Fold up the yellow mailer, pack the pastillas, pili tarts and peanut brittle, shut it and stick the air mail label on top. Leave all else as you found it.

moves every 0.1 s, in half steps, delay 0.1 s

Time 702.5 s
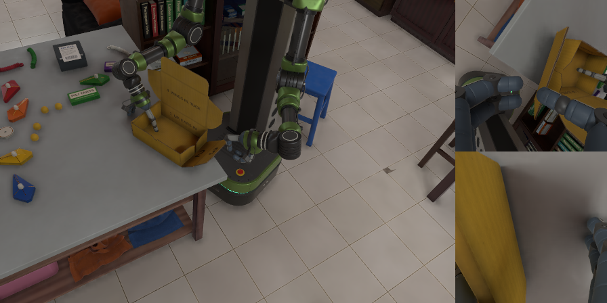C550 R437781517501600499421501562126t500425646i512574646m488574647e477721594 L525753456445581522425441530014t500515629i512483630m488484630e580723524

L475606505509500523500
Rt500505502 L464610514509500523500
Rm500499500 L450588527506500517500
L439560539504500511500
L432520547504504509500
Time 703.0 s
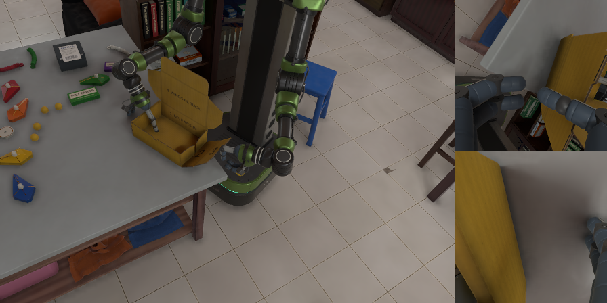C550 R437781517501600499421501562126t500425646i512574646m488574646e477721594 L519769458436572526433431527013t500515629i512486630m488486630e579722522

L431486549504510509500
L431462549504514511500
L431454549504516511500
L427458552507518513500
L425468554509520514500
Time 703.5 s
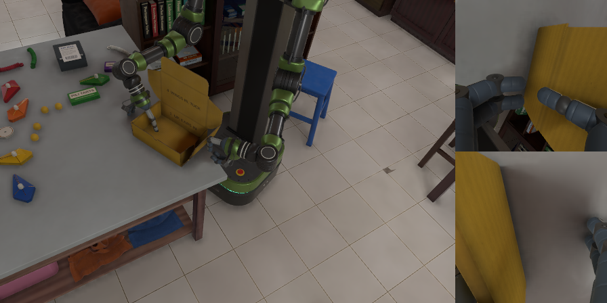C550 R437781517501600499421501562126t500425646i512574646m488574646e477721594 L505765468433566533441425530013t500515629i512486630m488486630e576723525

L432480549510522518500
L443494540513520522500
L457502527515516523500
Rt500505502 L468508521515512525500
Rm500498501 L477510515515510523500
